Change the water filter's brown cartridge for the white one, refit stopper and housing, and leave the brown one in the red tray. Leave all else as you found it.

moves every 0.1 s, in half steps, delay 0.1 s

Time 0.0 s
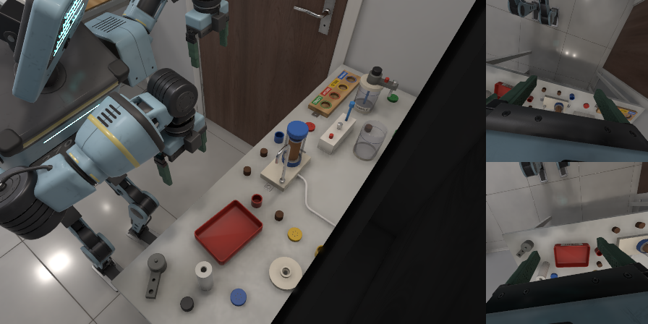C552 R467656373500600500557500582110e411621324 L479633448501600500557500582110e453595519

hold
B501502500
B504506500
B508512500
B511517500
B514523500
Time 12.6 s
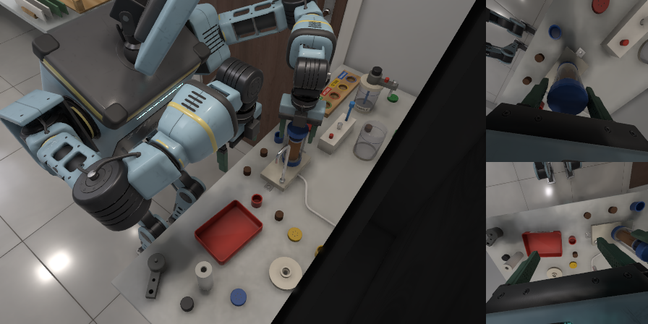C552 R498656382500600500557500582110e447619327 L540673410500600500594500466069e543621488

L500500500498616499500e505518498
L500502500498616499500
L500502500500618500500e505520498
L500500500500618500500
L500500500498616499500
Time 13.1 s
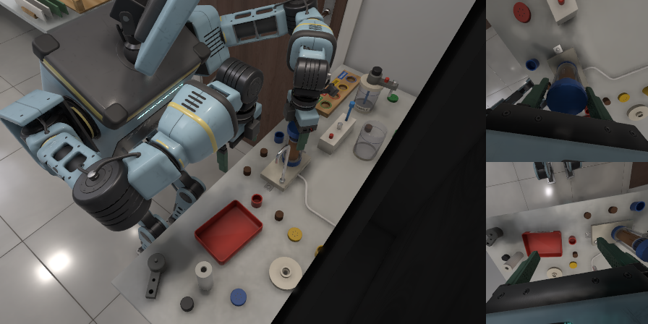C552 R498656382500600500557500582110e447619327 L539673410500600500511500401069e544625487

L500500500498618499500e503512499
L500500500500602500500
L500500500500578500500
L500498500498548499500
L500500500500520500460
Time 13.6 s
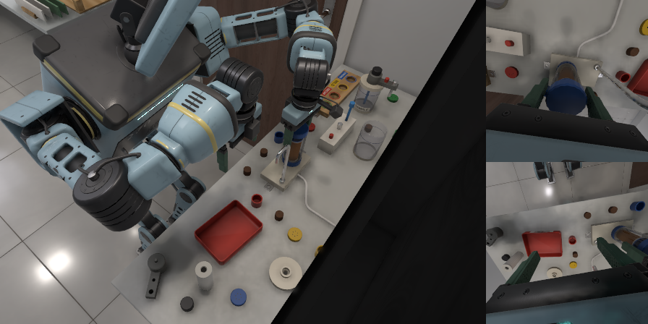C552 R498656382500600500557500582110e447619327 L540673410500600500428500430069e544627487

L500500500500504500460
L500502500500500500460
L498500499500498500460
L498500499500498500490
L498500499500484500490e502506501
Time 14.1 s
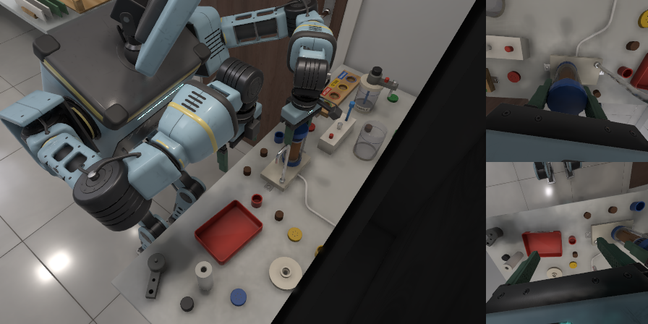C552 R498656382500600500557500582110e447619327 L540673411500600500426500433057e544627487

L498500499500462500490
L498500499500432500500
L498500499500404500500e497490501
L498500499502390501500
L498500499502384501500e497490501
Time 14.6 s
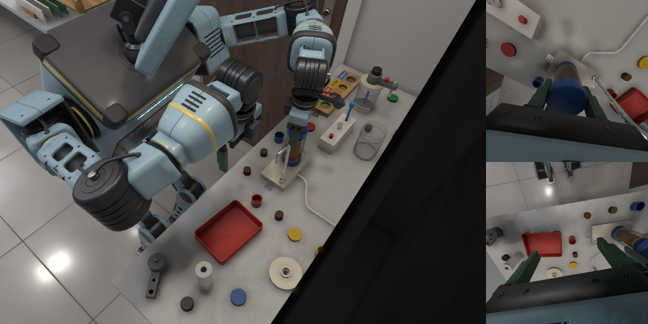C552 R498656382500600500557500582110e447619327 L540673410500600500475500403057e544626487

L498500499502382501500
L498500499502384501500e496486503
L498500499501384503500
L498500499501384503500e496488498
L498500499502386501500
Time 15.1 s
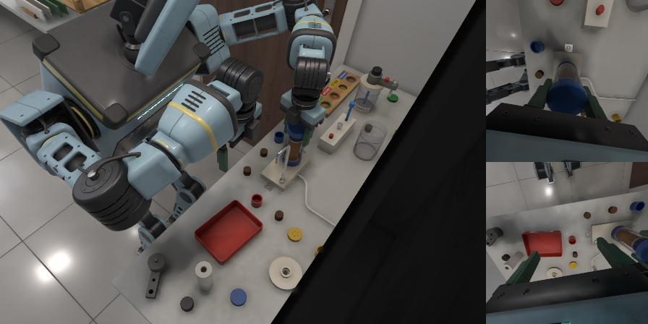C552 R498656382500600500557500582110e447619327 L540673411500600500575499434057e543623488

L498500499501384503500e496486500
L498500499501384503500
L498500499501386503500e495484497
L498500499501384503500
L498500499501384503500e495486497
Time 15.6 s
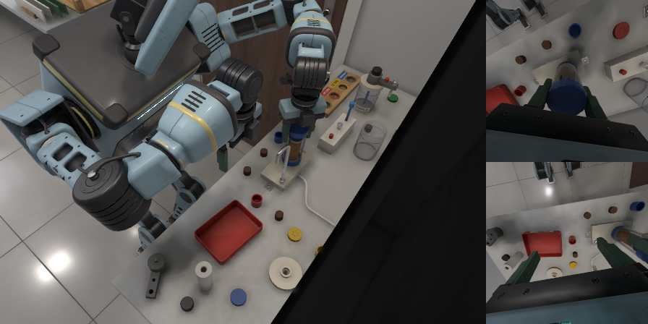C552 R498656382500600500557500582110e447619327 L540673411501600500593499536057e542618488

L498500499501384503500
L498500499500384504500
L498500499500384504500e494484499
L499500497499384502500
L499500497499384502500e493484501
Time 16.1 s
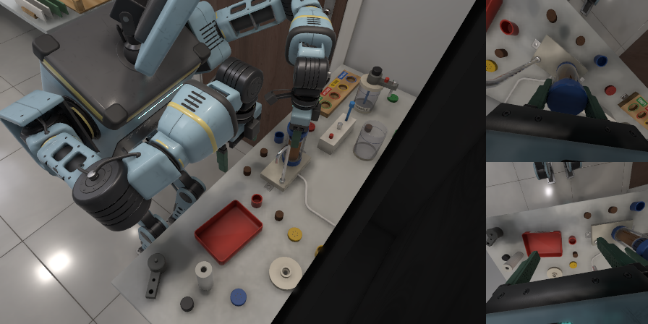C552 R498656382500600500557500582110e447619327 L540673411501600501511499599057e540613487

L499500497499384502500
L499500497500400500500
L498500499500424500500e494488499
L498500499500454500500
L498500499500480500500
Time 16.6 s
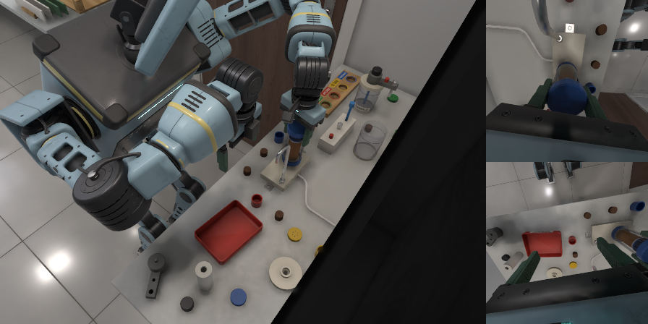C552 R498656382500600500557500582110e447619327 L540673411500600500430500571056e537608487

hold
hold
L498500499500502500513
hold
hold
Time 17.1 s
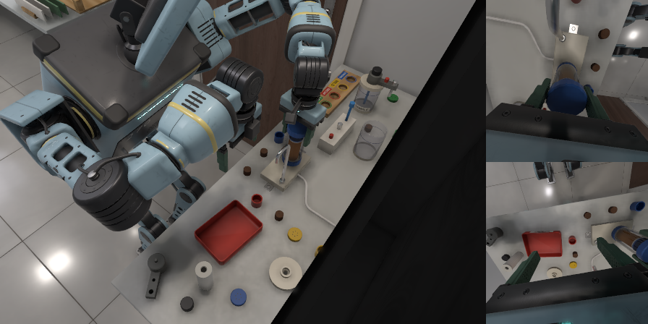C552 R498656382500600500557500582110e447619327 L540672410500600500427500568068e537608487

hold
L502500501500506500500
L500500500500526500500
L500500500500552500500
L500500500500582500500
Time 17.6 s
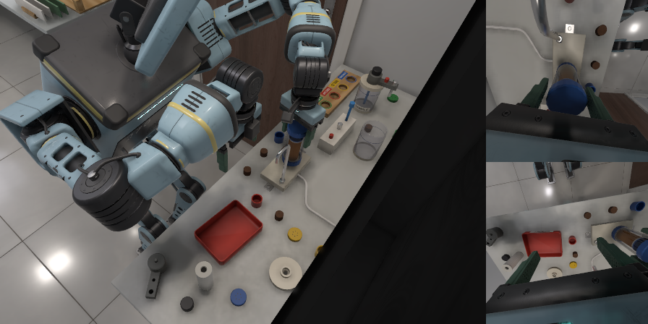C552 R498656382500600500557500582110e447619327 L539673410500600500437500577069e537608487

L502500501498606499500e512524503
L502500501498614499500
L500500500500614500500
L499500497500616500500e510522498
L500500500500614500500
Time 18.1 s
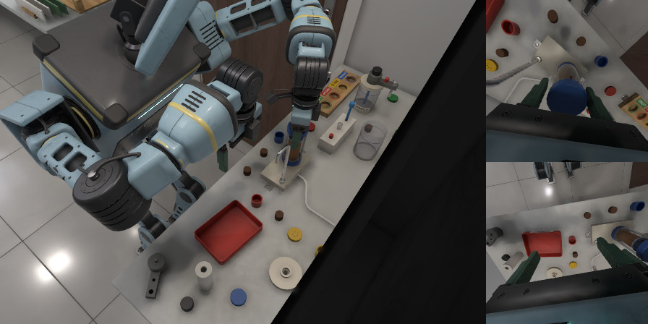C552 R498656382500600500557500582110e447619327 L540672410500600500531500595069e540613487

R500500500 L502502501500616500500
L500500500500614500500e508522502
L500500500498614499500
L500500500498616499500
L500500500500618500500e507520499
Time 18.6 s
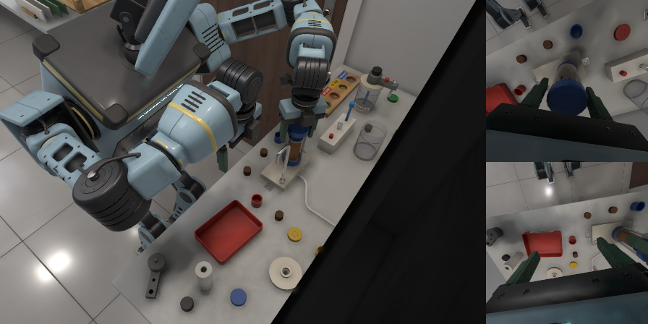C552 R498656382500600500557500582110e447619327 L540673410500600500599500516069e542619488

L500502500500614500500
L500500500500614500500
L500500500500616500500e504512497
L500500500498616499500
L500500500498616499500e504516500
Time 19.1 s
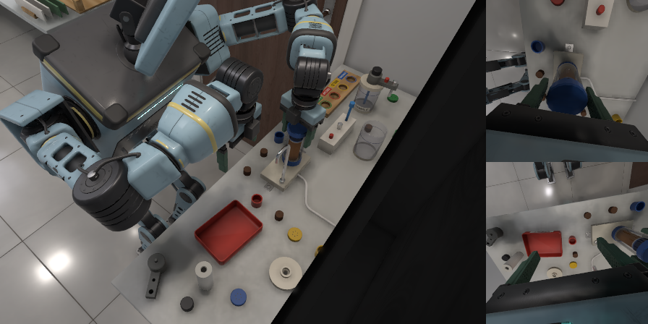C552 R498656382500600500557500582110e447619327 L540673410500600500560500420069e543623487

L500500500498614499500
L500502500500614500500e505520498
L500500500500614500500
L500500500500610500500
L500500500498588499500e503512499
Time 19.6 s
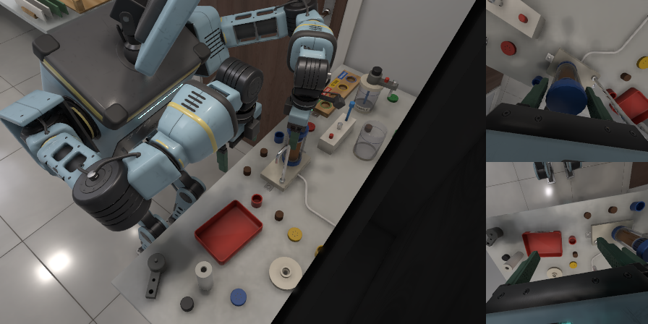C552 R498656382500600500557500582110e447619327 L540673410500600500457500410069e544627487

L500500500498564499500
L500500500500532500500
L500500500500510500460
L500500500500500500460
L500500500500500500460
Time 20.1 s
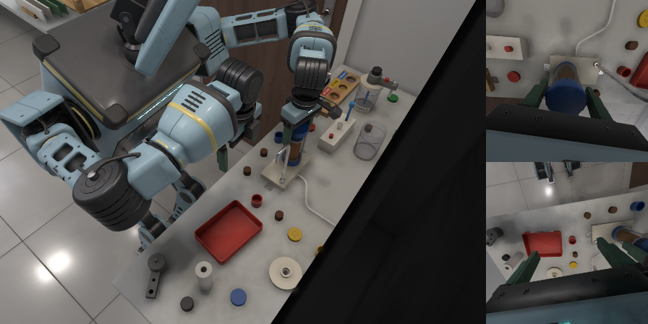C552 R498656382500600500557500582110e447619327 L540673410500600500426500433069e545628487

hold
hold
hold
L500500500500500500460
L498500499500500500490
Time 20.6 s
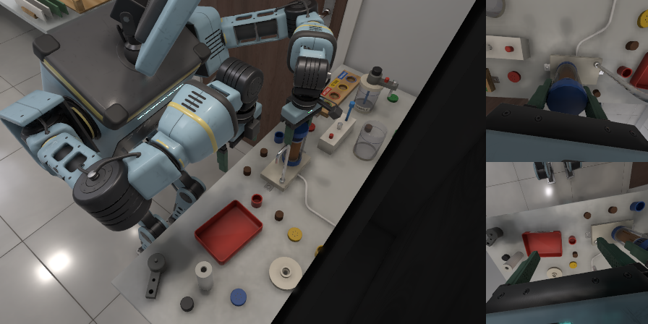C552 R498656382500600500557500582110e447619327 L540673410500600500426500433057e545628487

L498500499500494500490
L498500499500472500490
L498500499500446500500
L498500499500418500500e498492499
L498500499502396501500
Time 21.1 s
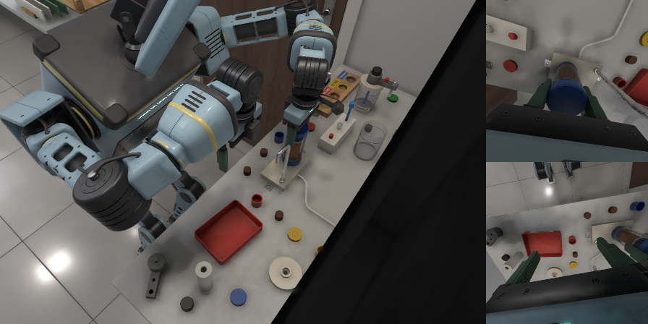C552 R498656382500600500557500582110e447619327 L540673410500600500448500415057e544627487

L498500499502386501500e498492499
L498500499502384501500
L498500499502386501500
L498500499501386503500e496488498
L498500499501384503500
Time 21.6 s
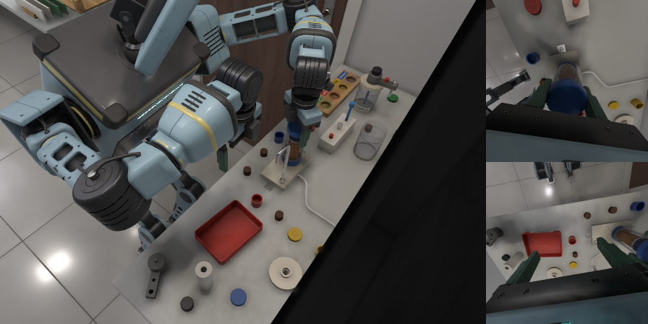C552 R498656382500600500557500582110e447619327 L540673411501600500549499413057e543624488

L498498499501384503500e496488498
L498498499501384503500
L498498499501384503500
L498498499501384503500e495484497
L498498499501384503500
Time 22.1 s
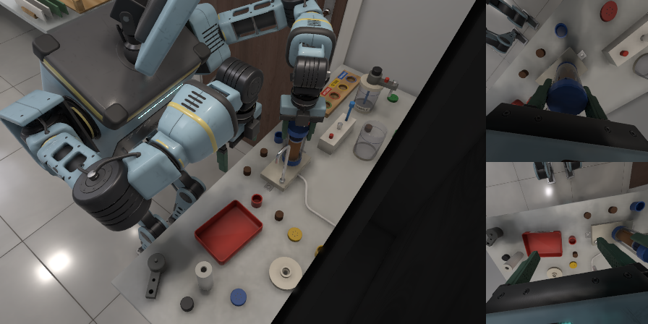C552 R498656382500600500557500582110e447619327 L540672411501600500600499504057e542619488

L498498499501384503500e495486497
L498498499500384504500
L498498499500384504500
L499498497498384504500e494484499
L499498497499386502500
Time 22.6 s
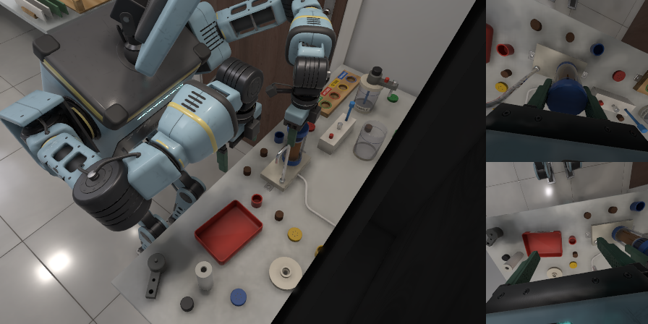C552 R498656382500600500557500582110e447619327 L540672411501600501543499590057e540614487

L499498497499384502500
L499498497499382502500e492482498
L499498497499388502500
L498498499499412502500
L498498499500438500500
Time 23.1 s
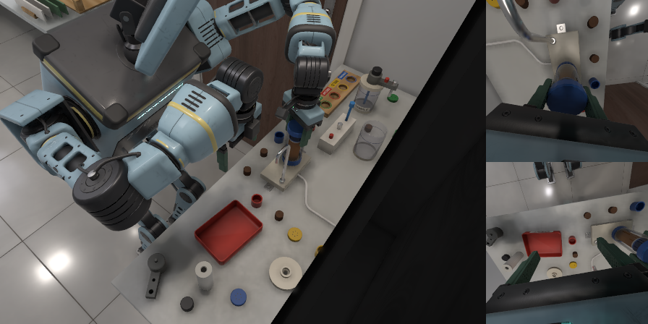C552 R498656382500600500557500582110e447619327 L540672411500600500443500582057e538609487

L498498499500468500500
hold
hold
L498498499500500500512
hold
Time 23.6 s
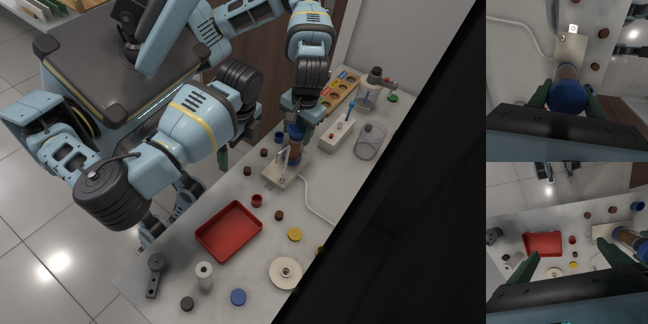C552 R498656382500600500557500582110e447619327 L540672411500600500427500568058e537607487

L500500500
hold
L502502501500506500500
L500500500500526500500e507514503
L500500500500554500500
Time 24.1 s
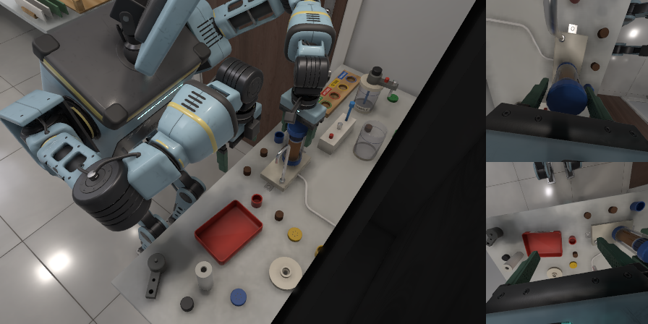C552 R498656382500600500557500582110e447619327 L540672410500600500430500571069e537607487

L500502500500584500500
L500500500498604499500
L500500500499612502500e512524503
L500500500500614500500
L500502500498614499500
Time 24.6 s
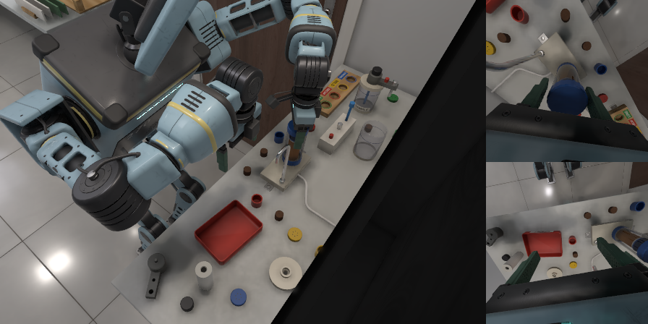C552 R498656382500600500557500582110e447619327 L540672410500600500509500600069e539612487

L500500500500616500500e508520502
L500498500500616500500
L500500500500616500500e509524500
L500500500498614499500
L502502501498616499500
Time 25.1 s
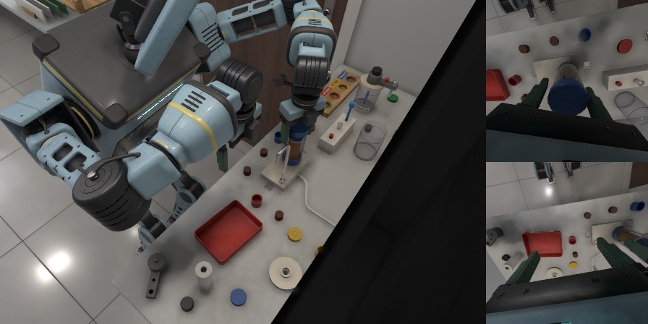C552 R498656382500600500557500582110e447619327 L539672410500600500593500537069e541617487

L500500500500614500500e505516498
L500500500500616500500
L500502500498616499500
L500500500498614499500e505518498
L500500500500616500500
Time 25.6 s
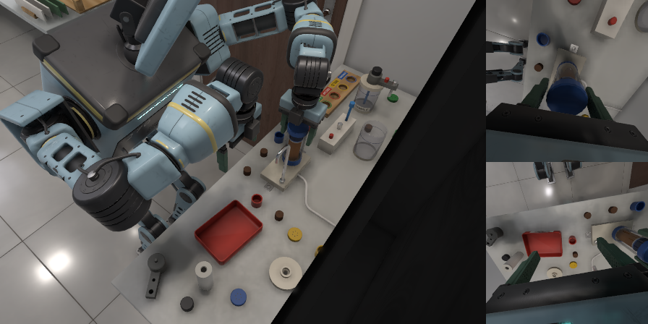C552 R498656382500600500557500582110e447619327 L540672410500600500576500435069e543621488

L500500500500616500500
L500500500498616499500e504514500
L500500500498614499500
L500502500498616499500e504518500
L500502500500610500500
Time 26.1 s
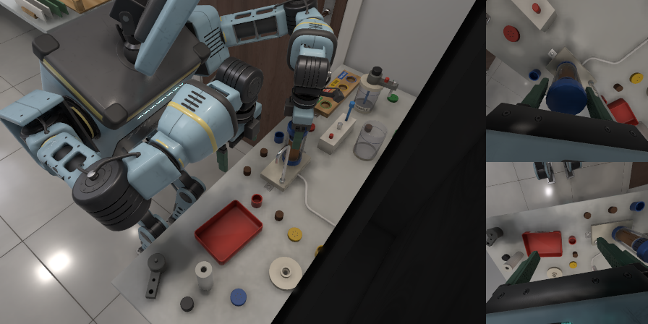C552 R498656382500600500557500582110e447619327 L540672410500600500478500402069e544626487

L500500500500588500500
L500498500498562499500e502508496
L500500500498532499500
L500500500500510500460
L500500500500500500460
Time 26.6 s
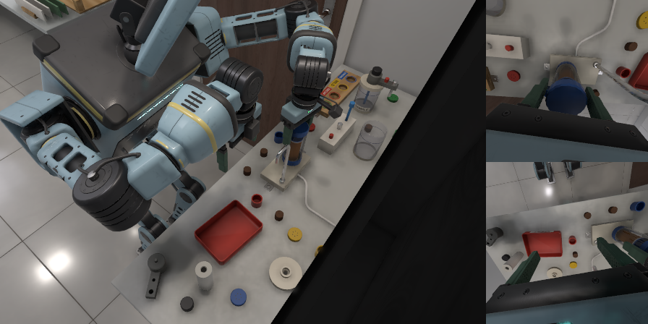C552 R498656382500600500557500582110e447619327 L540672410500600500426500432069e545629487

L500500500500498500460
L498500499500500500460
L498500499500494500490
L498500499500474500490
L498500499500446500490
